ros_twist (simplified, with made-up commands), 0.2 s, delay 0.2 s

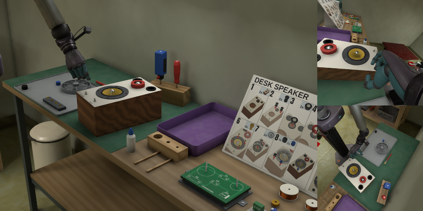R 477 -111 164, 28 -28 -92, -48 -87 12, 22, tips 16 20 107, 17 70 108, 6 43 74, -10 40 66, -21 39 60. Base. Camera -424 -1495 821, 62 66 -43, 73 -68 1

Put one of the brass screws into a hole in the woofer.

twist: {linear: {x: -0.047, y: 0.170, z: -0.022}, angular: {x: 0.07, y: 0.25, z: 0.64}}
gripper: {position: 0.008}
thumb: {thumb_x: -0.003, thumb_y: 0.005, thumb_z: -0.002}
index: {index_x: 0.002, index_y: -0.009, index_z: -0.001}
middle: {middle_x: 0.000, middle_y: 0.000, middle_z: 0.000}
ring: {ring_x: 0.000, ring_y: 0.000, ring_z: 0.000}
little: {little_x: 0.000, little_y: 0.000, little_z: 0.000}
cmd_vel: {linear: {x: 0.000, y: 0.000}, angular: {z: 0.00}}
